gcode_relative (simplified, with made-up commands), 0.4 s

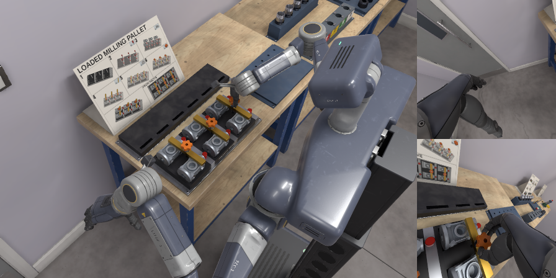R 443 -241 106, 1 0 -100, 56 -83 1, 31, tips 14 23 124, 23 69 125, 6 69 125, -10 43 56, -22 42 51. L 402 439 271, -13 7 -99, -93 -35 10, 96, tips 15 12 123, 21 -106 124, 4 -106 125, -13 -107 122, -28 -104 102. Base. Camera -4 662 1215, 31 -50 -81, -83 -56 3

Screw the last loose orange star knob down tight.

T1 G91 G1 X0.2 Y0.8 Z-0.4 A0.3 B0.1 C20.7 S41.9
T1 M100 (thumb) 0.9 -6.7 0.0
T1 M100 (index) -0.1 4.4 0.1
T1 M100 (middle) 0.0 6.5 0.2
T1 M100 (ring) 0.5 -0.6 3.3
T1 M100 (little) 0.7 -0.9 2.0
T2 G91 G1 X0.5 Y0.3 Z-0.3
